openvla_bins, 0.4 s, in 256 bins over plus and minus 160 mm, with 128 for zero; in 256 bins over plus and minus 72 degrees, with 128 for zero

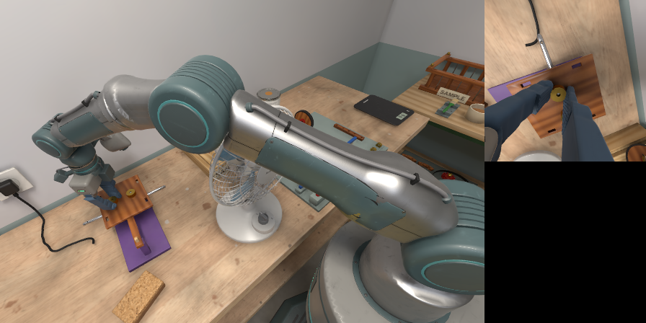R -379 103 706, 4 64 77, 2 -77 64, 23. Base. Camera 658, -4 -71 -70

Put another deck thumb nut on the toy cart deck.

124 126 127 128 104 103 108 128 128 128
